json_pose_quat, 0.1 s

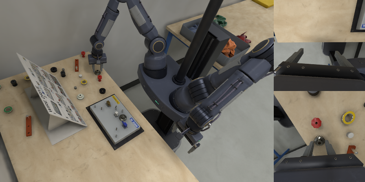R 363 -363 886, 0 0 -100, 97 -26 0, 39. L 241 330 994, 0 0 -100, 0 -100 0, 110. Base. Camera 726 474 1791, -43 -48 -77, -84 52 15
{"right": {"position": [0.363, -0.363, 0.886], "rotation": [0.000, -0.792, -0.610, 0.000], "gripper": 0.039}, "left": {"position": [0.241, 0.330, 0.994], "rotation": [0.001, -1.000, 0.000, 0.001], "gripper": 0.110}, "base": [0.000, 0.000, 0.000]}

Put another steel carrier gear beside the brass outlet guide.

{"right": {"position": [0.363, -0.363, 0.877]}, "left": {"rotation": [0.000, -1.000, 0.000, 0.001]}}
